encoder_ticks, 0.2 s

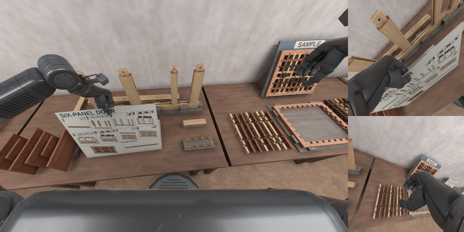R joints 101 85 -67 120 79 -96 48, 370 -412 450, 0 -1 -100, 95 -30 1, 40, tips 15 19 124, 21 74 126, 4 75 126, -12 75 121, -28 77 109. L joints 68 70 -63 122 76 -85 47, 374 284 268, -33 -3 -94, -94 5 33, 0, tips 15 -41 124, 20 -54 125, 3 -51 126, -13 -49 122, -28 -49 109. Torso joints 394. Base. Head 0 55. Camera 62 0 676, 57 0 -82, 0 -100 0
3200,3017,1289,3413,2944,958,2590,40,15,19,124,21,74,126,4,75,126,-12,75,121,-28,77,109,2826,2846,1332,3432,2917,1076,2585,0,15,-41,124,20,-54,125,3,-51,126,-13,-49,122,-28,-49,109,394,0,0,2048,2047,2673

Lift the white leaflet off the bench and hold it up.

3199,3017,1289,3413,2944,959,2590,40,15,19,124,21,75,126,4,75,126,-12,74,121,-28,76,109,2819,2908,1350,3538,2890,1101,2641,0,18,-69,111,20,-41,119,5,-43,121,-12,-44,120,-28,-49,109,394,0,0,2048,2047,2672
